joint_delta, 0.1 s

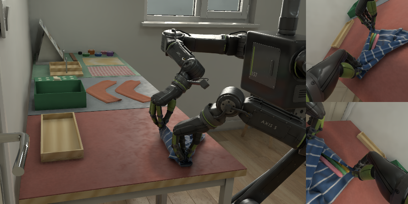R joints 92 19 -101 108 44 -75 89, 499 17 44, 12 1 -99, 98 17 12, 0, tips 16 38 126, 22 50 125, 4 47 126, -12 47 121, -28 49 109. L joints 40 53 -34 108 72 -68 -7, 492 216 29, 4 -6 -100, -71 70 -7, 0, tips 16 -38 125, 22 -51 126, 4 -48 126, -12 -47 122, -28 -49 109. Torso joints 303. Base. Camera 874 1030 476, -31 -90 -31, -95 31 4

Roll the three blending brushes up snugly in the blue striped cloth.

R494490493541461439570500t501519493i498490497m500495497r500500500l500500500 L498500499499499502499500t501482493i498510496m500505497r500500500l500500500 T502 B500500500
